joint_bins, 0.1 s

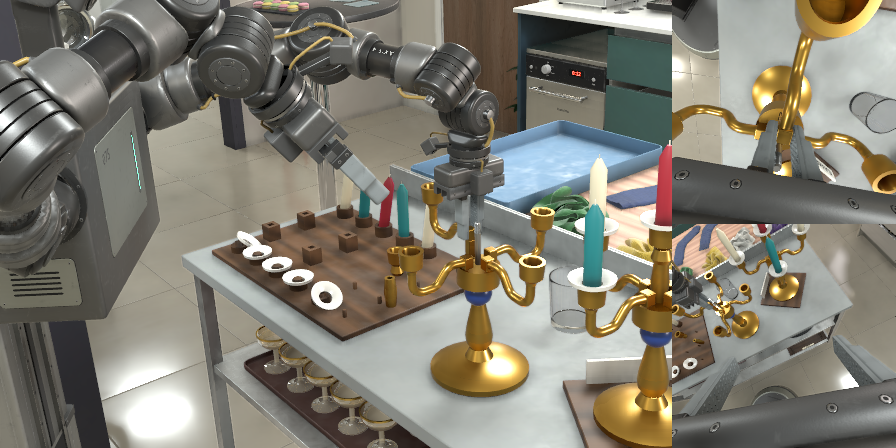R joints 147 54 -106 121 -68 18 144, 498 -277 525, 55 30 -78, 39 -92 -8, 110. L joints 107 0 -126 49 -74 36 80, 664 138 263, -1 0 -100, 85 52 0, 17. Torso joints 921. Camera 542 -1300 889, -6 92 -39, 100 4 -7

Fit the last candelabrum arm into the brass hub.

128 128 128 128 128 128 128 255 128 129 130 130 128 126 130 22 128
